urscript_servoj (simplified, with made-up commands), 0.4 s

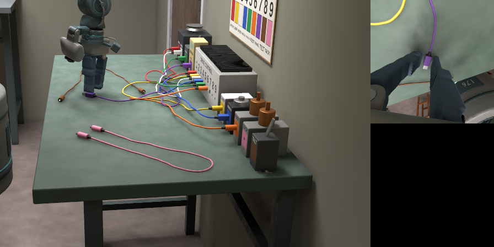R joints -8 25 128 -6 33 -115, 418 37 32, -10 -8 -99, -78 -61 13, 24. Torso joints 137. Base. Camera 4 -1450 520, 41 84 -36, 90 -43 4
servoj([-0.1348, 0.4360, 2.2303, -0.1124, 0.5846, -2.0059])
rq_move(186)
set_torso([0.137])
set_base([0.000, 0.000, 0.0000])

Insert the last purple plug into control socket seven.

servoj([-0.1348, 0.4850, 2.2353, -0.1252, 0.5288, -1.9916])
set_base([0.000, 0.000, -0.0002])
